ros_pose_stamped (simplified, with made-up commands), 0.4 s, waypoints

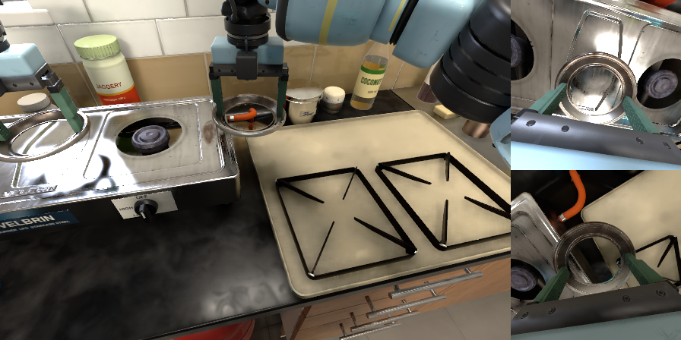R 625 -92 983, 0 -1 -100, -25 -97 1, 102. L 623 264 994, 0 0 -100, 0 -100 0, 102. Base. Head -12 45. Camera 218 -16 1232, 69 -15 -71, -21 -98 0
right_pose: {position: {x: 0.6246, y: -0.0923, z: 0.9834}, orientation: {x: 0.992, y: -0.128, z: -0.002, w: 0.003}}
right_gripper: {position: 0.1023}
left_pose: {position: {x: 0.6226, y: 0.2639, z: 0.9938}, orientation: {x: 1.000, y: -0.001, z: 0.002, w: 0.002}}
left_gripper: {position: 0.1017}
base: {forward: 0.0000, left: 0.0000, turn_left: 0.000}
head: {pan: -0.210, tilt: 0.787}

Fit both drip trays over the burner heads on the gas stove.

right_pose: {position: {x: 0.6245, y: -0.0930, z: 0.9832}, orientation: {x: 0.992, y: -0.128, z: -0.002, w: 0.003}}
right_gripper: {position: 0.1100}
left_pose: {position: {x: 0.6226, y: 0.2633, z: 0.9941}, orientation: {x: 1.000, y: -0.001, z: 0.002, w: 0.002}}
left_gripper: {position: 0.1095}
base: {forward: 0.0000, left: 0.0185, turn_left: 0.001}
head: {pan: -0.209, tilt: 0.786}
